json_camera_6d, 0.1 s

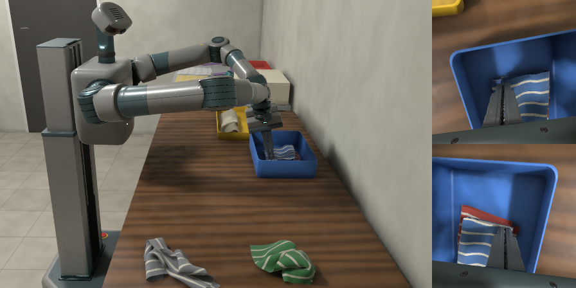R 214 44 1600, 22 88 42, -98 20 9, 2. L 216 3 1701, 22 93 30, 98 -20 -9, 3. Base. Camera 676, 2 -93 -37
{"right": {"position": [0.214, 0.044, 1.600], "rotation": [0.004, 0.428, -0.904, -0.975, 0.201, 0.091], "gripper": 0.002}, "left": {"position": [0.216, 0.003, 1.701], "rotation": [0.024, -0.317, 0.948, 0.976, -0.200, -0.091], "gripper": 0.003}, "base": [0.000, 0.000, 0.000]}

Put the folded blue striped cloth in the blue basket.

{"right": {"position": [0.213, 0.042, 1.600], "rotation": [0.004, 0.427, -0.904, -0.975, 0.202, 0.092], "gripper": 0.018}, "left": {"position": [0.214, 0.002, 1.701], "rotation": [0.024, -0.317, 0.948, 0.975, -0.201, -0.092], "gripper": 0.018}, "base": [0.000, 0.000, 0.000]}
